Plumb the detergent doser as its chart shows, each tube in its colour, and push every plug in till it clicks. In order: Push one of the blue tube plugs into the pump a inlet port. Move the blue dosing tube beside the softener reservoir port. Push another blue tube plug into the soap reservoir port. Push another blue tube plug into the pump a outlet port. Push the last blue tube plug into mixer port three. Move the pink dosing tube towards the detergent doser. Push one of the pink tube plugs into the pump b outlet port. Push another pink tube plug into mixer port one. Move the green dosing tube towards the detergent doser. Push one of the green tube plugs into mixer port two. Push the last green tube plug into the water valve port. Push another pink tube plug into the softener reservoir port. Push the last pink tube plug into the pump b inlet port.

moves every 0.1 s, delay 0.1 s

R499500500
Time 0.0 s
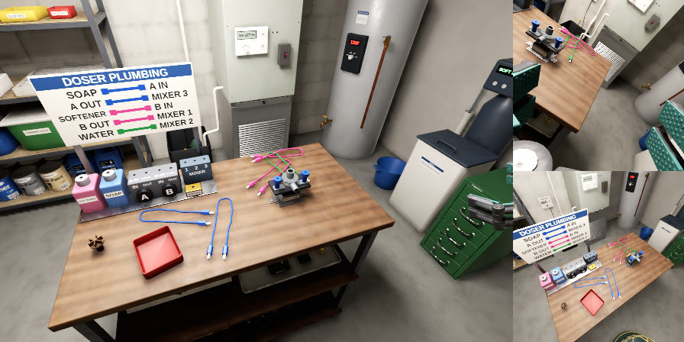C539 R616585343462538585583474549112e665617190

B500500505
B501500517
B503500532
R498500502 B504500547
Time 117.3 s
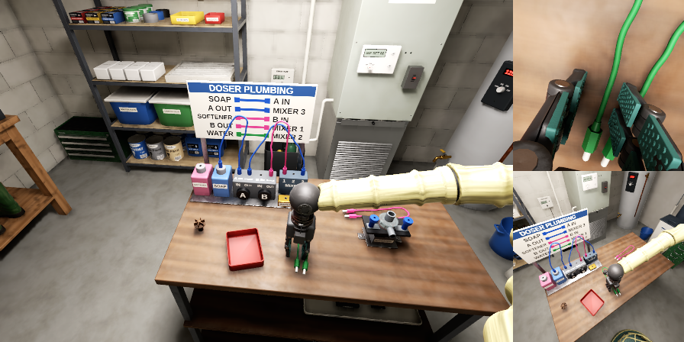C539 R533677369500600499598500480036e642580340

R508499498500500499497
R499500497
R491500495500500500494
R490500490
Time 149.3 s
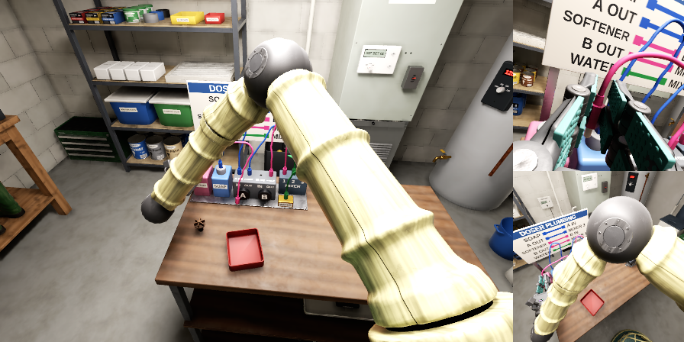C539 R449627425534498594594500466015e509535359

R483512533e490520502
R495509527
R502506518
R504503509
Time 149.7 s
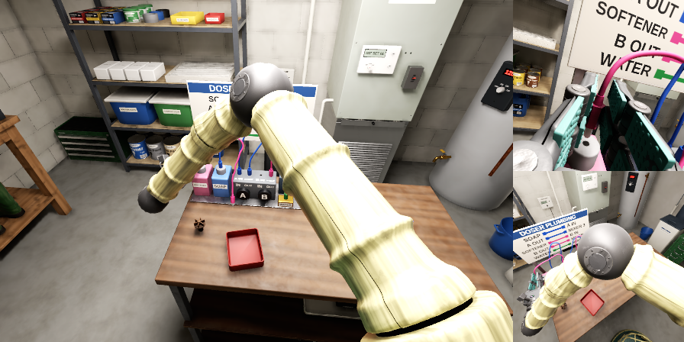C539 R443632438533498594594500467015e502545359

hold
hold
hold
hold
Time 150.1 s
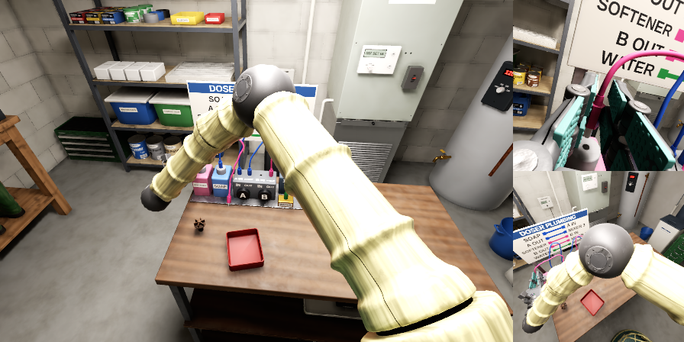C539 R444632440533499594594500467015e503546360

hold
R501500500
hold
hold
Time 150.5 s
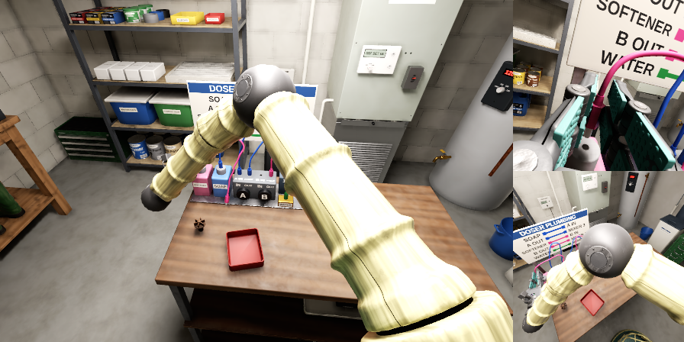C539 R444632440533499594594500467015e503546360

hold
R500500500
R500502499499500501500
R500503498
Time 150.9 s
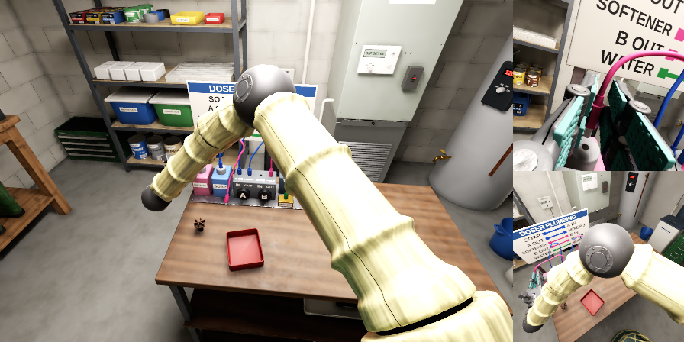C539 R444633440533499594594500467015e503546360

R501503498499500501500
R500503498498500501500
R500503498
R501503499499500500500
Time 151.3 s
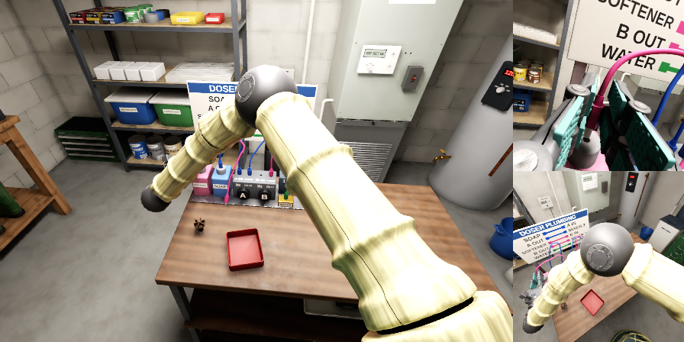C539 R444634439533502594594501467015e504546361

R501503501
R501503502
R501503502
R501502503
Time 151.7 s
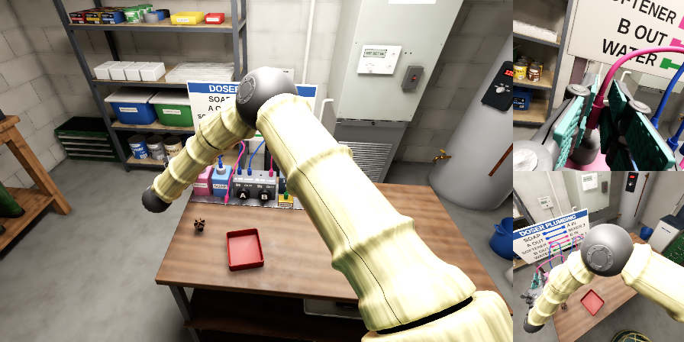C539 R444636439533503594594500467015e504547361

R501502503
R502502502
R502502501
R501502502
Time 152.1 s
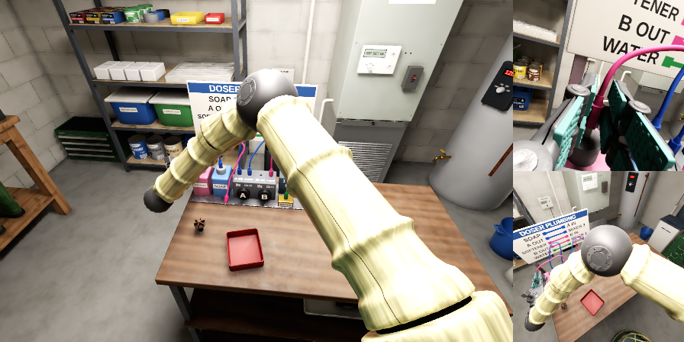C539 R445637440533503594594500467015e504548362

R501503502
R500500500
hold
hold
